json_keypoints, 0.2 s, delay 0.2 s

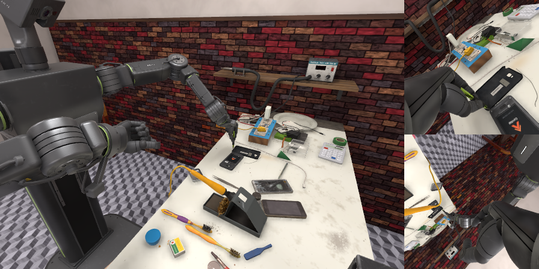R 485 -6 317, 60 76 -24, -79 54 -29, 16, tips 14 20 91, 14 59 92, 5 37 62, -8 34 56, -18 33 50. L 514 484 84, 14 2 -99, -19 -98 -5, 0, tips 16 -29 104, 14 -46 106, 5 -38 53, -8 -34 48, -17 -32 45. Camera 762 -319 558, -40 78 -48, 89 46 0
{"right": {"points": [413.2, -97.1, 344.9, 499.5, -15.2, 321.7, 471.4, 3.9, 311.5], "thumb": [14.0, 19.6, 90.8], "index": [14.2, 58.6, 91.7], "middle": [5.4, 36.7, 62.1], "ring": [-8.3, 33.8, 55.7], "little": [-18.1, 33.2, 50.0]}, "left": {"points": [497.1, 480.6, 202.8, 512.1, 473.7, 83.6, 515.9, 493.4, 84.6], "thumb": [15.6, -29.0, 104.5], "index": [13.8, -45.5, 105.7], "middle": [5.3, -37.7, 52.9], "ring": [-8.0, -34.2, 48.0], "little": [-17.1, -31.6, 45.4]}}

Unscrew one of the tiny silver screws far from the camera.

{"right": {"points": [412.8, -96.5, 345.0, 499.1, -14.5, 321.7, 471.0, 4.5, 311.6], "thumb": [14.2, 18.9, 91.2], "index": [14.7, 58.9, 91.7], "middle": [5.5, 36.1, 62.0], "ring": [-8.4, 33.9, 55.4], "little": [-17.6, 33.1, 49.9]}, "left": {"points": [504.6, 497.9, 203.3, 507.6, 482.1, 83.9, 525.8, 490.4, 85.0], "thumb": [16.0, -49.3, 96.2], "index": [17.6, -24.7, 95.8], "ring": [-8.2, -34.4, 47.7], "little": [-16.9, -32.3, 45.1]}}
